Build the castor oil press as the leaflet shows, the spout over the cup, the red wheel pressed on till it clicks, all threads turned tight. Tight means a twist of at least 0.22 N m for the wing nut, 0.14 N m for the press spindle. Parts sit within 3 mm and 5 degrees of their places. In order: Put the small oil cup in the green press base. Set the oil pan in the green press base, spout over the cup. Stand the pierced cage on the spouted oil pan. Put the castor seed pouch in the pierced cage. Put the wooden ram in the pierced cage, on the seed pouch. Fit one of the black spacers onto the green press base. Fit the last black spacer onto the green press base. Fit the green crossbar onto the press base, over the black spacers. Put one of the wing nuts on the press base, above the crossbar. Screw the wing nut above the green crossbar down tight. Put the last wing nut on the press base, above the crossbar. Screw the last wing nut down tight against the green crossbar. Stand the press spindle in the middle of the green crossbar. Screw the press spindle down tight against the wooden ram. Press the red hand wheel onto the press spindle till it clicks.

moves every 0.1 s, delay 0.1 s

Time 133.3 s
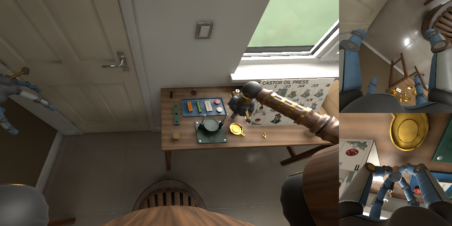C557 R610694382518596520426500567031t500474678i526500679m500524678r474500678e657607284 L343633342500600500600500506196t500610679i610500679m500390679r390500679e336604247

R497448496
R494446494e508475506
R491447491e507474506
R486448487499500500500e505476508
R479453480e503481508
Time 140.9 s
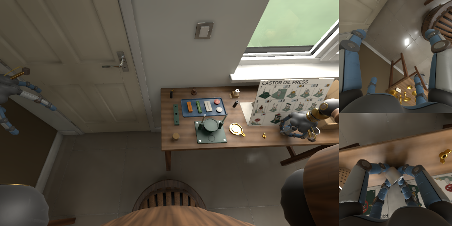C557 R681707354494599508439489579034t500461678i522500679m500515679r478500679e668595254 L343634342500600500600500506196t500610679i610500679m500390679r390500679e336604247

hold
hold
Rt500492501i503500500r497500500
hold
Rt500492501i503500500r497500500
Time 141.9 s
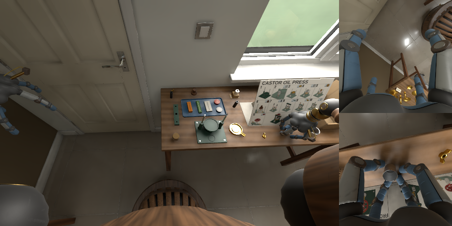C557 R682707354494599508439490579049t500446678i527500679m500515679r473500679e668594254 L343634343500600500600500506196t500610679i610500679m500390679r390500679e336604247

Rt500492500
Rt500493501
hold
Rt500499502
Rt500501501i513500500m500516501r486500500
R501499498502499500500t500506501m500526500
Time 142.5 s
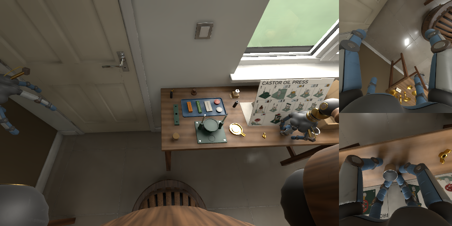C557 R682707354494600508439490579057t500441679i530500679m500518679r471500679e668594254 L343634343500600500600500506196t500610679i610500679m500390679r390500679e336604247

R501498497503497499500t500511500m500523500r489500500
R501498496504497499500t500512500
R502497496504497499500t500513500
R502496496504497499500t500501500i497500499m500498499r503500499
R501496497504497498500t500502498i492500497m500492497r508500497
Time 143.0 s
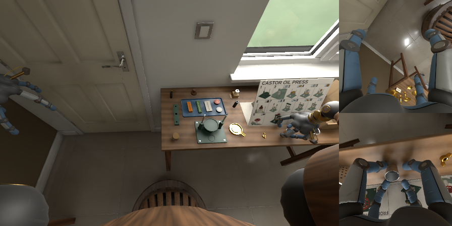C557 R683706352495599514435487575064t500457679i539500679m500540679r460500679e668594249 L343633343500600500600500506196t500610679i610500679m500390679r390500679e336604247

R502496496504497498500t500501500i500500499m500500499r501500500
R502496496504497499500t500507499i497500499m500497499r503500499
R502497496503497499500t500509498i493500497m500493497r507500497
R501499497503497498500t500510497i488500496m500488496r511500495
R501499497504497498500t500498501i506500502m500506502r493500502
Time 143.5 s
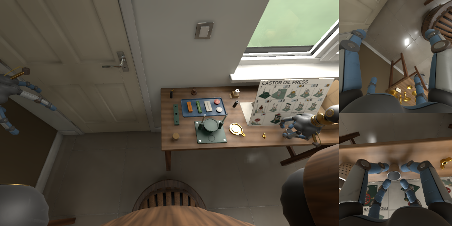C557 R684704351498598520430484570045t500465676i530500675m500530675r470500675e668594243 L343634343500600500600500506196t500610679i610500679m500390679r390500679e336604247

R502499496504497499500i511500504
R502499496504497499500
R502499496503497499500t500498501r496500501
R501499497502498499500
hold
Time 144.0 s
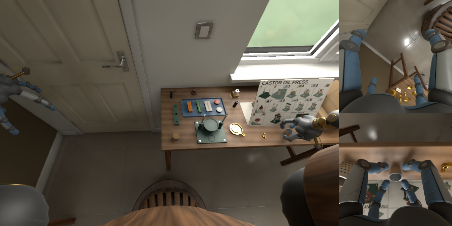C557 R685704350499597526426482565061t500460679i540500679m500539678r460500679e667596238 L343633343500600500600500506196t500610679i610500679m500390679r390500679e336604247

hold
hold
R500500499t500505500i495500500m500496500r504500500
hold
Rt500505500i495500500m500496500r505500500
Rt500505500i495500500m500496500r505500500
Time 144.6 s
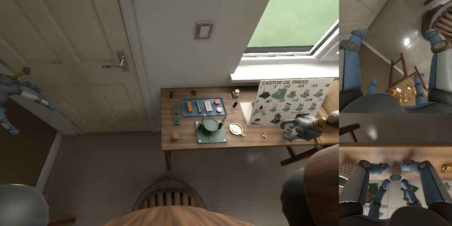C557 R685704350499597526426481565052t500464679i536500679m500536679r463500679e667596238 L343634343500600500600500506196t500610679i610500679m500390679r390500679e336604247

Rt500505500i495500500m500496500r505500500
Rt500505500i495500500m500496500r505500500
Rt500505500i495500500m500496500r505500500
Rt500505500i495500500m500496500r505500500
Rt500505500i494500500m500495500r505500500
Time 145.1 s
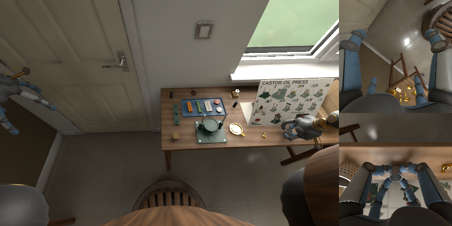C557 R685704350499597526426482565039t500472679i529500679m500530679r471500679e667596238 L343634343500600500600500506196t500610679i610500679m500390679r390500679e336604247

Rt500505500i494500500m500495500r505500500
Rt500503500i497500500m500495500r505500500
Rt500503498i495500497m500496498r504500498
Rt500506496i489500494m500490495r510500495
Rt500510494i484500491m500485492r515500492
Rm500486493
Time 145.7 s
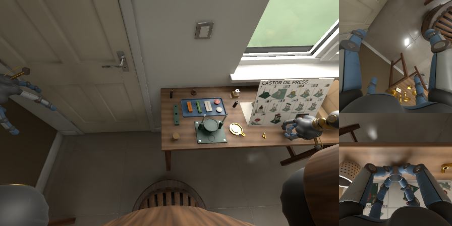C557 R685704350499597526426482565032t500475678i525500679m500527679r474500679e667596238 L343634343500600500600500506196t500610679i610500679m500390679r390500679e336604247

hold
hold
R500487499e503490500
R497476499e505483497
R485474498
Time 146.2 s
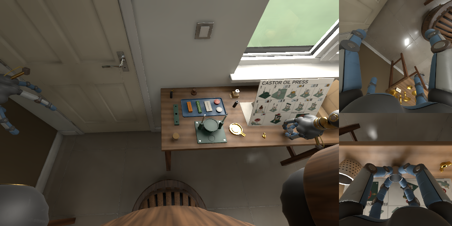C557 R684699350499597526426482565032t500476678i525500679m500527678r474500678e668592237 L343633343500600500600500506196t500610679i610500679m500390679r390500679e336604247

R470479497e503485494
R458484496499500500500e507470502
R451490495e509461511
R448494495e506472511
R447495496499500501500
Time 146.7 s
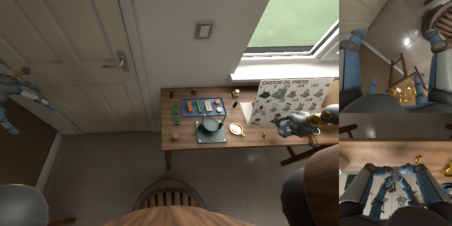C557 R662692348500597525426483565031t500476678i525500679m500527678r474500678e671577237 L343633343500600500600500506196t500610679i610500679m500390679r390500679e336604247

R447496496e502493511
R448496495e503487517
R449496495e502493516
R448497495499500501500e500507513
R448497495
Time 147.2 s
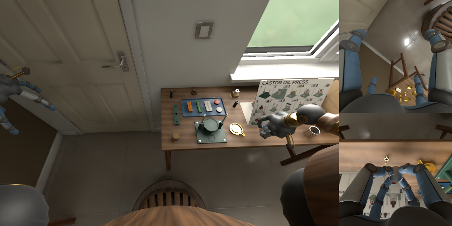C557 R633690346499597524427483566031t500476678i525500679m500527678r474500678e672576243 L343634343500600500600500506196t500610679i610500679m500390679r390500679e336604247

R448497495
R448498495499499500500
R448499496
R448499496
R448499495499500501500
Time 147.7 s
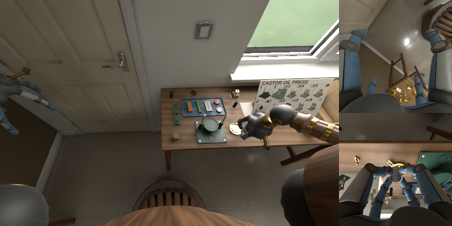C557 R604689344499597523426484566031t500476678i525500679m500527678r474500678e670587253 L343634343500600500600500506196t500610679i610500679m500390679r390500679e336604247

R448499495e492523532
R449500495
R451501495499500500500
R453502496
R458503496e481535526
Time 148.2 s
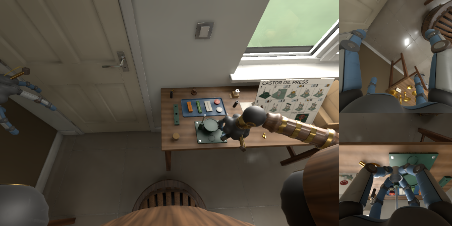C557 R577690341499598521427485566031t500476678i525500679m500527678r474500678e664601271 L343634343500600500600500506196t500610679i610500679m500390679r390500679e336604247

R465506496t500509496i486500493r514499493e482533519
R478512497e486523513
R490516498
R497515499t500508496i488501494m499490495r511499494
R499512499t500506497i490501495m499492496r509499495
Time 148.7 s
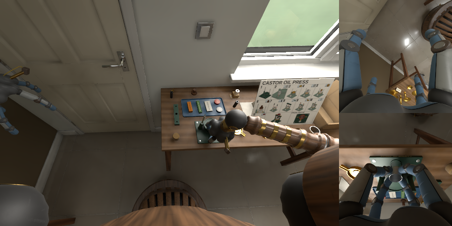C557 R566696340499598521426485566032t500476678i525500679m500526678r474500678e658613276 L343633342500600500600500506196t500610679i610500679m500390679r390500679e337604247

R501506500
hold
R501500499i490500496
hold
hold
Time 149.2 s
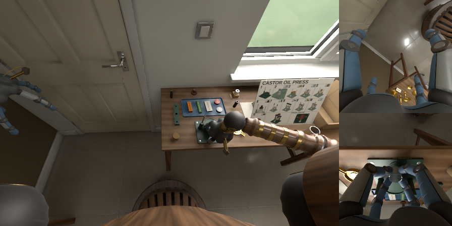C557 R566698340499598521426485566032t500475679i525500679m500527678r474499678e657614276 L343633342500600500600500506196t500610679i610500679m500390679r390500679e337604247

hold
R501501499498500499500
R501504499496500498500
R501507500
R500509500
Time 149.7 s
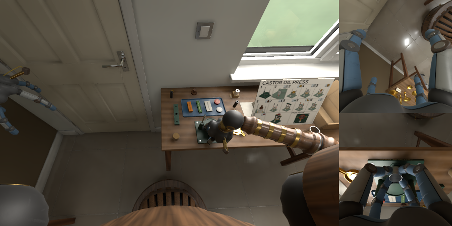C557 R566700340501598518426489566032t500475679i525500679m500527678r474499678e656614279 L343633342500600500600500506196t500610679i610500679m500390679r390500679e337604247

R501506499
Rt500508496i488500494m499491496r510500496
Rt500509496i486500493m499490496r512500495
Rt500510495i485500492m499488495r513500494
Rt500507496i489500494m499491496r510500495
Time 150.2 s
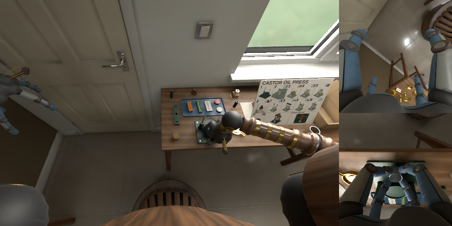C557 R566701340501598518426488566032t500476678i525499679m501526678r474500678e656615278 L343633342500600500600500506196t500610679i610500679m500390679r390500679e337604247

Rt500502499i496500499m500497499r503500499
R501500498t500499500i501500500m500501500r499500500
Rt500499500i501500500r498500500
R500500498t500498500i502500500m500502500r498500500
Rt500498500i502500500m500502500r498500500
